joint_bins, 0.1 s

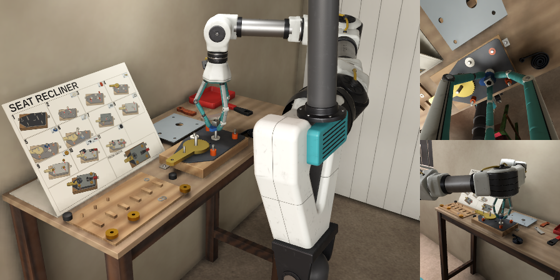R joints 126 71 -116 103 -80 90 -2, 480 -349 81, -1 2 -100, -85 -53 0, 26, tips 0 -20 199, 15 10 198, -18 10 199. Torso joints 277. Base. Camera -307 791 708, 52 -73 -44, -81 -58 1

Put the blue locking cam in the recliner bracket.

126 128 128 129 127 126 129 17 128 128 128 128 128 128 128 128 128 128 128 128 128
